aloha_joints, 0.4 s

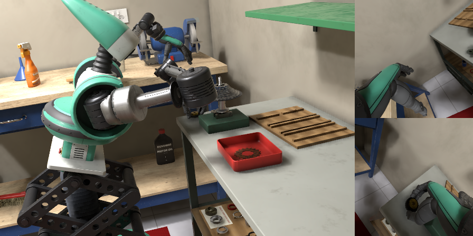R joints 123 32 -91 131 65 -81 82, 442 26 839, 0 0 -100, 94 33 0, 35, tips 15 22 124, 24 71 126, 6 72 125, -10 40 61, -21 40 55. L joints 81 82 -19 129 87 -98 42, 453 298 985, 0 -1 -100, -100 0 0, 96, tips 15 12 123, 21 -106 124, 4 -106 125, -13 -107 122, -28 -104 102. Torso joints 92. Base. Camera 109 -1364 1315, 18 93 -32, 97 -22 -12
[1.412, 1.436, -0.337, 2.256, 1.526, -1.704, 0.737, 1.00, 0.015, 0.012, 0.123, 0.021, -0.106, 0.124, 0.004, -0.106, 0.125, -0.013, -0.107, 0.122, -0.028, -0.104, 0.102, 2.139, 0.563, -1.585, 2.281, 1.131, -1.418, 1.436, 0.36, 0.015, 0.022, 0.124, 0.024, 0.071, 0.126, 0.006, 0.072, 0.125, -0.010, 0.040, 0.061, -0.021, 0.040, 0.055, 0.092, 0.000, 0.000, 0.000]

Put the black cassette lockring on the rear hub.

[1.411, 1.436, -0.337, 2.256, 1.526, -1.703, 0.737, 1.00, 0.015, 0.012, 0.123, 0.021, -0.106, 0.124, 0.004, -0.106, 0.125, -0.013, -0.107, 0.122, -0.028, -0.104, 0.102, 2.144, 0.564, -1.576, 2.281, 1.143, -1.423, 1.433, 0.21, 0.017, 0.041, 0.119, 0.022, 0.060, 0.123, 0.006, 0.063, 0.122, -0.010, 0.041, 0.057, -0.021, 0.041, 0.052, 0.092, 0.000, 0.000, 0.000]
